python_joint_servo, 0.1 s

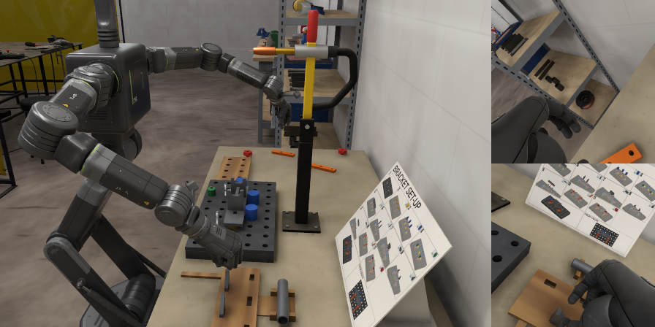R joints 73 85 -106 88 113 -21 -11, 416 -499 48, 0 22 -97, 100 -1 0, 10, tips 15 29 125, 15 64 125, 6 44 74, -10 40 66, -21 39 60. L joints 88 48 -110 69 57 -72 101, 573 469 104, 0 2 -100, -38 -92 -2, 36, tips 15 -21 124, 24 -72 126, 6 -72 125, -10 -40 66, -21 -39 60. Torso joints 376. Base. Camera 519 -1345 670, -6 92 -39, 100 7 0
right.servo_j([1.277, 1.484, -1.843, 1.529, 1.971, -0.367, -0.193])
right.gripper.move(0.010)
right.move_thumb(0.015, 0.029, 0.125)
right.move_index(0.015, 0.064, 0.125)
right.move_middle(0.006, 0.044, 0.074)
right.move_ring(-0.010, 0.040, 0.066)
right.move_little(-0.021, 0.039, 0.060)
left.servo_j([1.539, 0.836, -1.928, 1.203, 0.987, -1.264, 1.766])
left.gripper.move(0.036)
left.move_thumb(0.015, -0.021, 0.124)
left.move_index(0.024, -0.072, 0.126)
left.move_middle(0.006, -0.072, 0.125)
left.move_ring(-0.010, -0.040, 0.066)
left.move_little(-0.021, -0.039, 0.060)
torso.move(0.376)
base.move(0.000, 0.000, 0.000)

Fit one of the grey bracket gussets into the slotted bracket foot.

right.servo_j([1.258, 1.471, -1.846, 1.515, 2.000, -0.348, -0.220])
right.move_little(-0.021, 0.040, 0.060)
left.move_thumb(0.015, -0.021, 0.125)
left.move_middle(0.006, -0.072, 0.126)
